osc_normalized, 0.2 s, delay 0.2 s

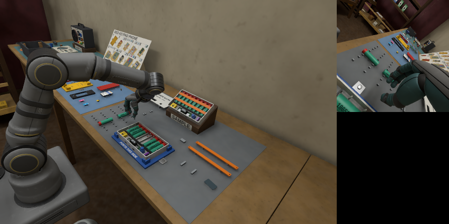R 439 22 64, -2 11 -99, -2 99 11, 22, tips 13 22 105, 20 56 105, 6 57 105. Base. Camera 51 -585 508, 60 61 -52, 73 -68 6

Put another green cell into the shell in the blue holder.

[0.034, 0.142, -0.053, -0.056, -0.001, -0.005, 0.46, 0.000, 0.000, 0.000, 0.000, 0.000, 0.000, 0.000, 0.000, 0.000, 0.000, 0.000, 0.000]
